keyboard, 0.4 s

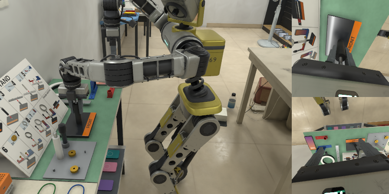R -131 379 976, 0 100 0, 12 0 -99, 110. L -286 587 853, 0 100 0, 100 0 -5, 24. Base. Camera 1472, 1 52 86, 100 -1 0

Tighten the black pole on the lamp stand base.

L> s1 e47 x4
